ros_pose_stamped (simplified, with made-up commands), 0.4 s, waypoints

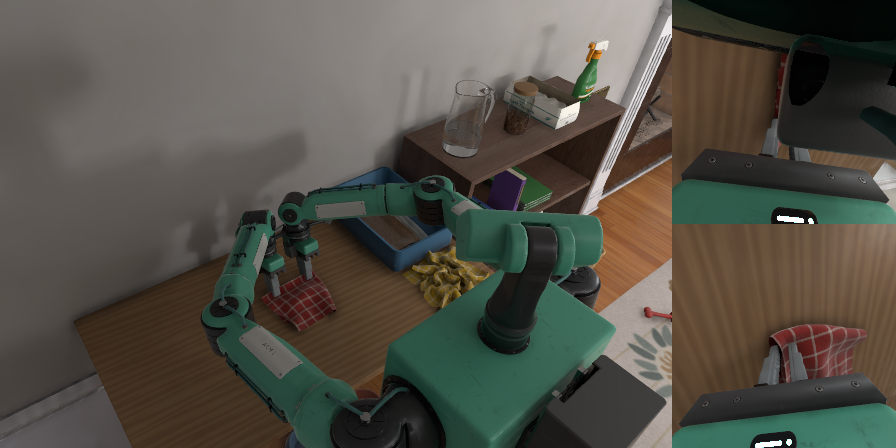R 685 -81 26, -27 0 -96, -96 -1 27, 14. L 687 27 26, -27 0 -96, -96 1 27, 14. Base. Camera -177 554 1158, 57 -49 -66, -62 -78 4
right_pose: {position: {x: 0.6854, y: -0.0811, z: 0.0261}, orientation: {x: 0.703, y: -0.699, z: -0.096, w: 0.095}}
right_gripper: {position: 0.0141}
left_pose: {position: {x: 0.6870, y: 0.0267, z: 0.0255}, orientation: {x: 0.699, y: -0.702, z: -0.096, w: 0.099}}
left_gripper: {position: 0.0139}
base: {forward: 0.0000, left: 0.0000, turn_left: 0.000}

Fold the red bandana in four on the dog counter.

right_pose: {position: {x: 0.6896, y: -0.0812, z: 0.0279}, orientation: {x: 0.703, y: -0.699, z: -0.094, w: 0.094}}
left_pose: {position: {x: 0.6925, y: 0.0270, z: 0.0273}, orientation: {x: 0.699, y: -0.702, z: -0.095, w: 0.099}}
